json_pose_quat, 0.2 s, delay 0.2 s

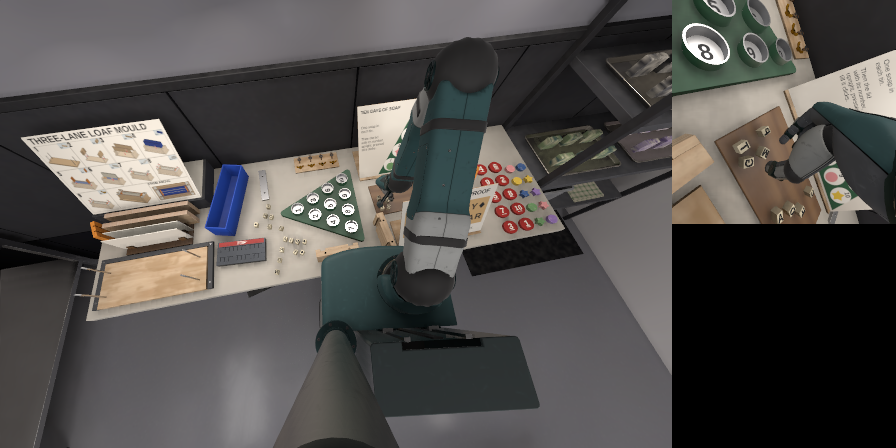R 446 -65 76, -9 -37 -92, 89 39 -25, 20, tips 15 22 124, 15 71 126, 6 43 74. Base. Head -3 68. Camera -3 170 893, 37 -2 -93, -5 -100 0
{"arm": {"position": [0.446, -0.065, 0.076], "rotation": [0.061, 0.521, 0.831, -0.187], "gripper": 0.020, "thumb": [0.015, 0.022, 0.124], "index": [0.015, 0.071, 0.126], "middle": [0.006, 0.043, 0.074]}, "base": [0.000, 0.000, 0.000], "head": [-0.046, 1.187]}

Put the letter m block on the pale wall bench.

{"arm": {"position": [0.450, -0.075, 0.059], "rotation": [0.070, 0.517, 0.831, -0.192], "thumb": [0.016, 0.022, 0.124], "index": [0.016, 0.072, 0.126]}}
